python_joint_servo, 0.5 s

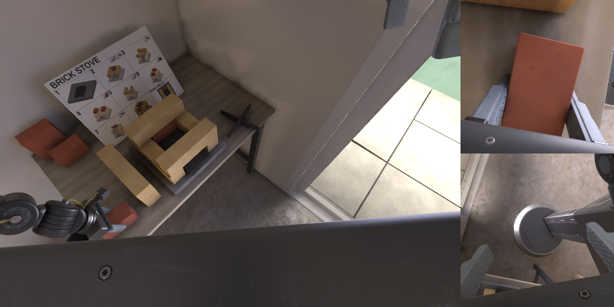R joints 165 8 -138 112 -73 81 -105, 320 -214 1363, -41 -21 -89, -90 25 35, 110. L joints 56 67 -121 116 -16 -29 -119, 292 360 759, 17 -23 -96, -80 -60 0, 57. Torso joints 819. Base. Camera 115 -4 1496, 47 -4 -88, -8 -100 0
right.servo_j([2.873, 0.132, -2.413, 1.962, -1.266, 1.419, -1.831])
right.gripper.move(0.110)
left.servo_j([0.978, 1.173, -2.108, 2.031, -0.279, -0.499, -2.078])
left.gripper.move(0.057)
torso.move(0.819)
base.move(0.000, 0.000, 0.000)

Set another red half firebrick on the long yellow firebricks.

right.servo_j([2.872, 0.134, -2.413, 1.963, -1.266, 1.417, -1.830])
left.servo_j([1.182, 1.308, -2.038, 2.275, -0.598, -0.525, -1.877])
left.gripper.move(0.047)
